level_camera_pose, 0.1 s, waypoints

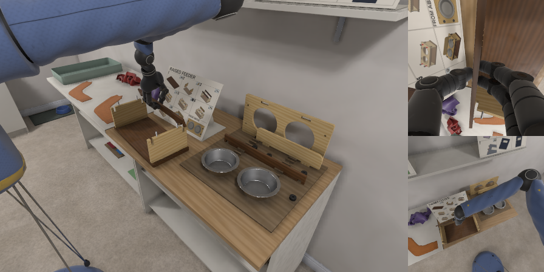R -224 501 1036, 5 94 35, -74 27 -62, 4, tips 0 -15 176, 15 12 177, -15 11 178. Base. Camera 685, 0 56 83, 100 0 0
R444625509505594535426527438004t500500500i500500500m500500500 B500500500

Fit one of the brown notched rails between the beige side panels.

R444626509505594535426527438000t500522489i500482492m500481491 B500501500
